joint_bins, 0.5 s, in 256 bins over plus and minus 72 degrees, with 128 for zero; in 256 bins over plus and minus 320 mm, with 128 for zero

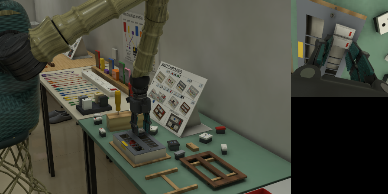R joints 123 22 19 122 -86 -28 1, 583 -190 79, 0 0 -100, 97 -22 0, 44. Torso joints 831. Base. Camera -431 -1473 789, 60 73 -32, 77 -64 -2

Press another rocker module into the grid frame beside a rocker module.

126 127 127 127 126 129 130 77 128 128 128 128
